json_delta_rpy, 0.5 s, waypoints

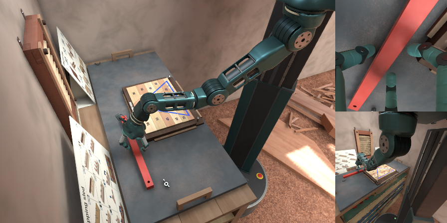R 509 -422 62, 2 -2 -100, -80 60 -3, 57, tips 0 -37 153, 32 18 152, -32 18 152. Base. Camera 937 -16 872, -60 -34 -72, -50 87 1

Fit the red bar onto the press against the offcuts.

{"arm": {"position": {"x": 0.6, "y": 0.5, "z": -20.8}, "rotation": {"roll": 1.1, "pitch": 1.3, "yaw": 0.0}, "thumb": {"thumb_x": 0.0, "thumb_y": 1.5, "thumb_z": 0.0}, "index": {"index_x": -0.8, "index_y": -0.4, "index_z": -0.3}, "middle": {"middle_x": 1.0, "middle_y": -0.7, "middle_z": 0.0}}}
